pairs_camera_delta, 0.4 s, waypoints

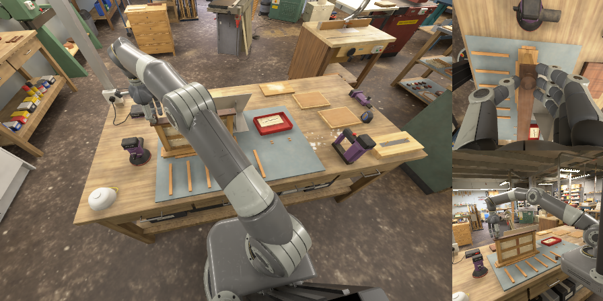R -347 -165 807, 0 60 80, -23 -78 58, 29, tips 0 -26 176, 30 24 178, 0 27 179, -30 24 178. Base. Head -11 53. Camera 846, 0 -60 -80

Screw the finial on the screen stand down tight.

position x=+0 y=+0 z=+0 rotation rx=+0.0 ry=+0.4 rz=+0.5 grip=-18 thumb thumb_x=+0 thumb_y=+19 thumb_z=-8 index index_x=+0 index_y=-9 index_z=-3 middle middle_x=+0 middle_y=-12 middle_z=-4 ring ring_x=+0 ring_y=-9 ring_z=-3 | base forward=+0 left=+0 turn_left=+0.0
